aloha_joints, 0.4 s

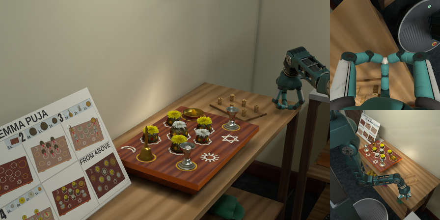R joints 40 -4 105 -14 -63 -158, 326 -239 13, 0 0 -100, -50 87 0, 12, tips 0 -14 136, 13 7 136, -12 7 135. Torso joints 697. Base. Camera -166 1531 763, 46 -79 -40, -86 -51 3
[0.699, -0.070, 1.830, -0.253, -1.103, -2.754, 0.08, 0.000, -0.014, 0.136, 0.013, 0.007, 0.136, -0.012, 0.007, 0.135, 0.697, 0.000, 0.000, 0.000]

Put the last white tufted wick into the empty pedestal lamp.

[0.441, -0.163, 2.048, -0.307, -1.254, -2.678, 0.00, 0.000, -0.013, 0.135, 0.011, 0.006, 0.134, -0.010, 0.006, 0.134, 0.697, 0.000, 0.000, 0.000]
